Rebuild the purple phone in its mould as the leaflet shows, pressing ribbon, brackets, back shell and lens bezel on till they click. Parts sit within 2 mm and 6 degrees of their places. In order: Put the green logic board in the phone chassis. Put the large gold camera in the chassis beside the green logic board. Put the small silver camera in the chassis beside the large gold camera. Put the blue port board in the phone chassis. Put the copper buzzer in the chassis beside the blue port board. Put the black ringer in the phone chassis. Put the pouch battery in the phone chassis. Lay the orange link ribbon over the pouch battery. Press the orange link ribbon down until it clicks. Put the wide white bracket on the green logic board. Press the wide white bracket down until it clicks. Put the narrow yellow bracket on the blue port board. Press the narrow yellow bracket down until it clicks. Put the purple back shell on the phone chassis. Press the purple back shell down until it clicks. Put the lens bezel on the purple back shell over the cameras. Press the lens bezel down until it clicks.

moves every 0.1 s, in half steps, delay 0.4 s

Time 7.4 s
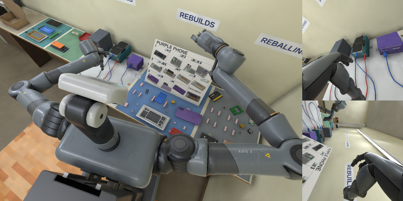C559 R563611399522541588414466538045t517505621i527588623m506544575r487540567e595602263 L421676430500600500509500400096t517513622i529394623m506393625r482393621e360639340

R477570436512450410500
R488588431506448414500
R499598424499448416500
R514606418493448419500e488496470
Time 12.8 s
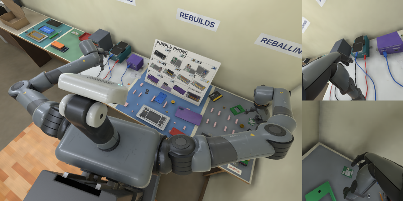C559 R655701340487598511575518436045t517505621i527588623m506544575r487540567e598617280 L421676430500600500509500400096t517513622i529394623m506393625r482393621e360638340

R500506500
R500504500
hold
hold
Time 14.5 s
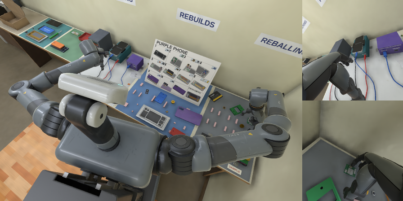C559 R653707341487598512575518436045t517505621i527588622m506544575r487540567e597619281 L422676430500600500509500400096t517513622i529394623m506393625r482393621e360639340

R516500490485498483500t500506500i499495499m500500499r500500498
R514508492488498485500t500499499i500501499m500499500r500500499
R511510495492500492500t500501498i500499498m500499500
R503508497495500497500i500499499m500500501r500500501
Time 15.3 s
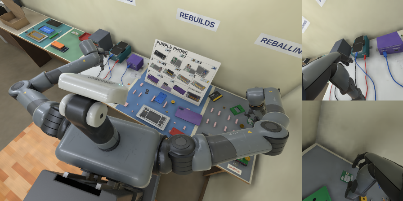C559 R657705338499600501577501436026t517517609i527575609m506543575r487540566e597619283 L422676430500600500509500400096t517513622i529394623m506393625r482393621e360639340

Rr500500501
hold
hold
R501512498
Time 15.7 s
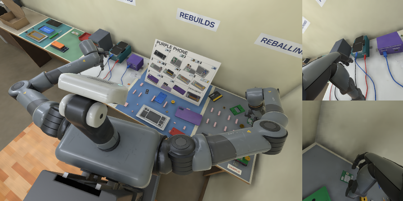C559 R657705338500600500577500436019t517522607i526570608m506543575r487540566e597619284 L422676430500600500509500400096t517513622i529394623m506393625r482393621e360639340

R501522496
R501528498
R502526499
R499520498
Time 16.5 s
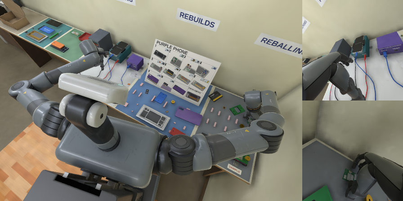C559 R658711337500600500577500436023t517519608i526573609m506544574r487540567e597622285 L422676430500600500509500400096t517513622i529394623m506393625r482393621e360639340

R500502500
hold
Rt500505500i500496501
hold
Ri500495500
Ri500495500
Rt500501500i500495500
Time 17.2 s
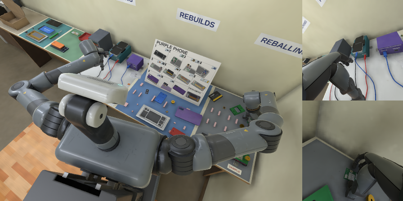C559 R658712337500600500577500436023t517519608i526573608m506544574r487540567e597623285 L421676430500600500509500400096t517513622i529394623m506393625r482393621e360639340

Ri500498500
Rt500499499r500500499
Rt500502499i500497499m500500497r500500497
hold
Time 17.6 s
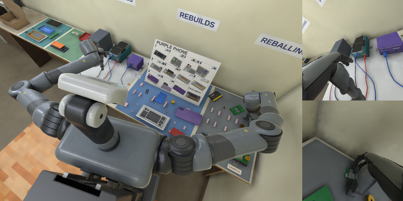C559 R658712337500600500577500436016t517524608i526569609m506544574r487540567e597623285 L422676430500600500509500400096t517513622i529394623m506393625r482393621e360639340

Rt501504499i500496499m500500497r500500497
Rm500500497r500500497
Rm500500497r500500497
Rt500503499i500495499m500500497r500500497
R498498501m500500497r500500497
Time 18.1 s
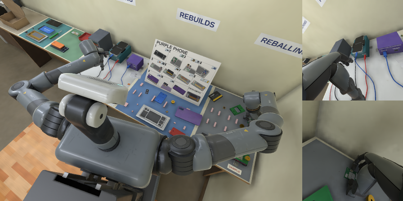C559 R658712337500600500577500436016t517523608i526568609m506544572r487540565e597623285 L422676430500600500509500400096t517513622i529394623m506393625r482393621e360639340

R498490501
R498480501m500500497r500501498
R492466500
R475456500
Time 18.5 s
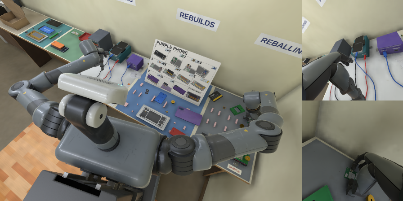C559 R658712337500600500577500436016t518524608i526568609m506544569r487540562e597623285 L421676430500600500509500400096t517513622i529394623m506393625r482393621e360639340

R455452501
R431452504
R410458505
R399464508
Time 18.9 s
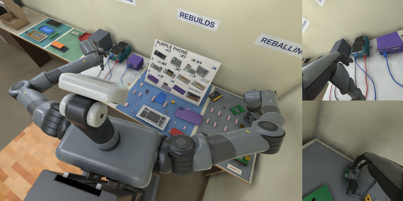C559 R657708338500600500577501436015t517524608i526568610m506544566r487541559e597620284 L422676430500600500509500400096t517513622i529394623m506393625r482393621e360639340

R393470509
R390476508
R390480506
R390484508
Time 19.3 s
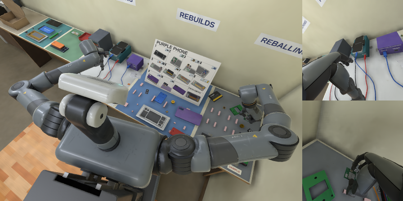C559 R643698338500600501577500436015t517524608i526568610m506544565r487541559e597613277 L422676430500600500509500400096t517513622i529394623m506393625r482393621e360639340

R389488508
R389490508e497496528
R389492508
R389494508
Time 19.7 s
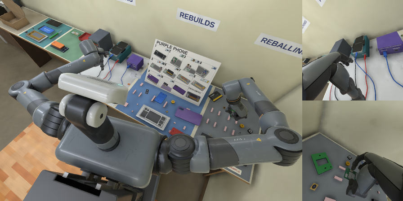C559 R619692340501600501577500436015t517524608i526568610m506544565r487541559e597610274 L422676430500600500509500400096t517513622i529394623m506393625r482393621e360639340

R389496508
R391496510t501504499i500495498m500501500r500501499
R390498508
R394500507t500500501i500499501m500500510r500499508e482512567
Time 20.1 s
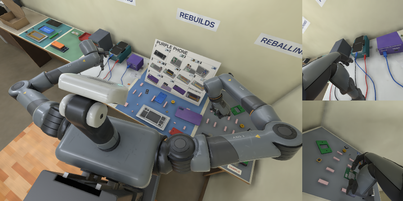C559 R595690342501600501577500436015t517524608i526568610m506544565r487541559e597609279 L422676430500600500509500400096t517513622i529394623m506393625r482393621e360639340

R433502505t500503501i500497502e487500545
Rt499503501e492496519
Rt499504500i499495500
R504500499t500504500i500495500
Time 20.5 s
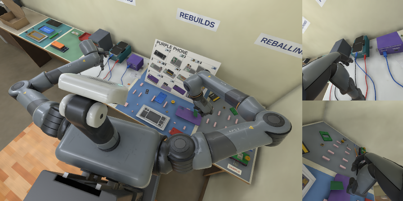C559 R571689343500600501577500436009t518528607i525562607m506544565r487542558e595612290 L422676430500600500509500400096t517513622i529394623m506393625r482393621e360639340

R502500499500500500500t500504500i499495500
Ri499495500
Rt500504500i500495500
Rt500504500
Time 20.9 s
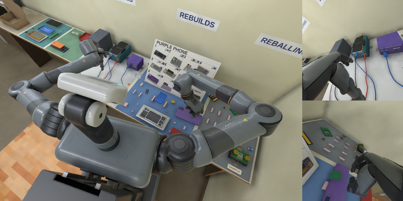C559 R562689344500600501577500436004t517530608i525559609m506544575r487540566e593612296 L421676430500600500509500400096t517513622i529394623m506393625r482393621e360639340

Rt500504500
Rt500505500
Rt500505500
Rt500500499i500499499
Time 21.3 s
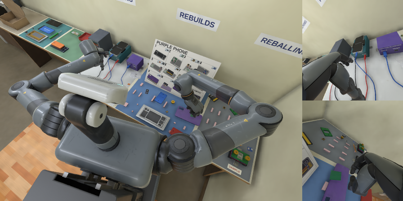C559 R563689344500600501577500436000t517534608i524553609m506544575r487540566e593612296 L421676430500600500509500400096t517513622i529394623m506393625r482393621e360638340

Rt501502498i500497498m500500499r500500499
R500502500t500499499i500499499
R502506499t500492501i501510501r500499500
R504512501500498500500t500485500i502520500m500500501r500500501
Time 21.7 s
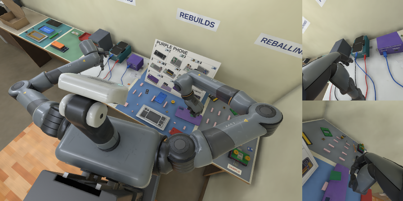C559 R563689344500600501577500436000t517539608i524551610m506544575r487540566e593612296 L422676430500600500509500400096t517513622i529394623m506393625r482393621e360638340

R506516500502494499500t500483500i502521500m500500501
R509522502504490499500t500487500
R511528501504486499500t500493500
R510530499504482499500
R508530500506482498500
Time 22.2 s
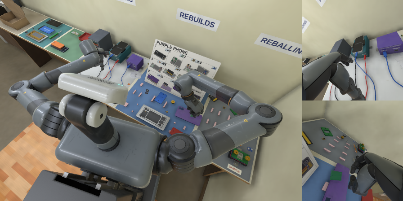C559 R563691344500600501577500436003t517532608i525559610m506544574r487540566e593613296 L422676430500600500509500400096t517513622i529394623m506393625r482393621e360638340

R509530502506480498500
R511530501506480498500
R508526500506482498500
R506520498506486498500
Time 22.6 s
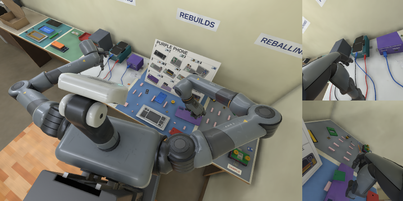C559 R565696345501600503583501445022t517520608i526573609m506544575r487540567e594614295 L422676430500600500509500400096t517513622i529394623m506393625r482393621e360638340

R504514499504492499500
R502508499501496498500
R500504500
R500502500500498500500
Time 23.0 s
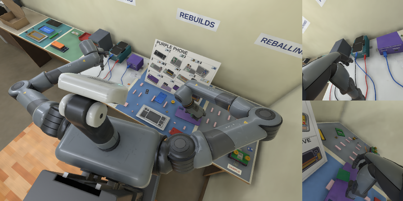C559 R567703345501600507590502457022t517520608i526573609m506544575r487540567e594615293 L422676430500600500509500400096t517513622i529394623m506393625r482393621e360638340

hold
hold
R500508500
R502516501501500502500
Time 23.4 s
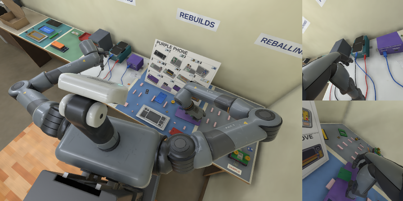C559 R568705345502600509592502461022t517520608i526573609m506544575r487540567e594616293 L422676430500600500509500400096t517513622i529394623m506393625r482393621e360638340

R502518501
R500514500
R498510501
R500506500
